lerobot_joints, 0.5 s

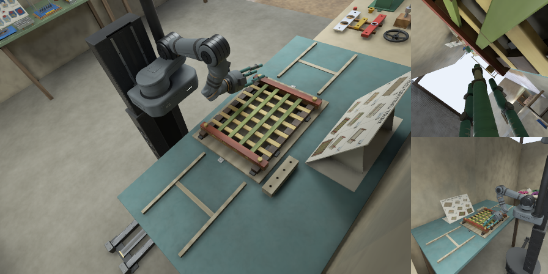R joints -98 98 68 137 74 99 -143, 297 442 83, 16 96 -23, -7 -22 -97, 47. Torso joints 760. Base. Camera 895 -349 869, -53 33 -78, 70 69 -18
{"j1.pos": -98.1, "j2.pos": 97.7, "j3.pos": 68.5, "j4.pos": 136.6, "j5.pos": 74.1, "j6.pos": 98.6, "j7.pos": -143.5, "grip.pos": 36, "t1.pos": 760.0, "forward.pos": 0.0, "left.pos": 0.0, "turn_left.pos": 0.0}

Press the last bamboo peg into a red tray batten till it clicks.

{"j1.pos": -96.3, "j2.pos": 99.0, "j3.pos": 35.6, "j4.pos": 145.8, "j5.pos": 76.2, "j6.pos": 74.7, "j7.pos": -110.6, "grip.pos": 56, "t1.pos": 761.0, "forward.pos": 0.0, "left.pos": 0.0, "turn_left.pos": 0.0}
